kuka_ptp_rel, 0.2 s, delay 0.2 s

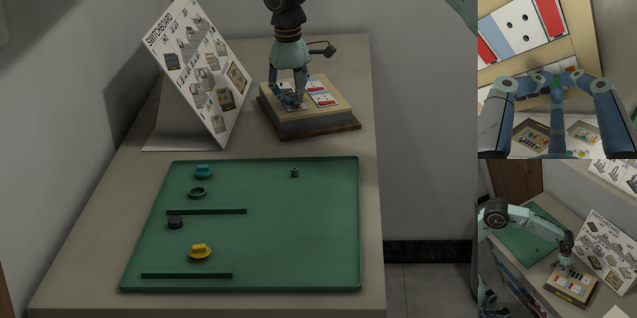R joints 37 37 86 4 50 -96, 434 -353 70, -1 -4 -100, 56 83 -4, 10, tips 0 -15 144, 10 5 144, -11 5 144. Torso joints 267. Base. Camera 293 1327 770, 15 -88 -45, -99 -12 -9

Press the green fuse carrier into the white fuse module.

PTP_REL {A1 0.05, A2 -0.68, A3 0.05, A4 -0.03, A5 0.59, A6 0.00}
GRIP(0.0)
